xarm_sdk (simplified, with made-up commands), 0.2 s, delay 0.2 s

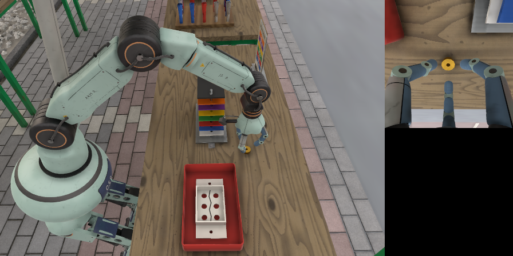R 552 69 48, 0 0 -100, 50 87 0, 48, tips 0 -32 147, 28 16 146, -28 16 146. Base. Camera 406 -568 823, -5 68 -73, 100 1 -5
arm.set_servo_cartesian([551.9, 68.8, 48.0, -179.8, 0.1, 150.2])
arm.set_gripper_position(285)
arm.move_thumb(0.0, -32.2, 146.7)
arm.move_index(27.6, 15.5, 146.4)
arm.move_middle(-27.6, 15.6, 146.1)
base.move(0.0, 0.0, 0.0)

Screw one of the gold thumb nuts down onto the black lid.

arm.set_servo_cartesian([551.6, 67.3, 25.8, -179.8, 0.1, 150.2])
arm.set_gripper_position(207)
arm.move_thumb(0.0, -23.7, 146.7)
arm.move_index(21.3, 12.3, 146.4)
arm.move_middle(-21.8, 12.5, 146.1)
base.move(0.2, 0.0, 0.0)
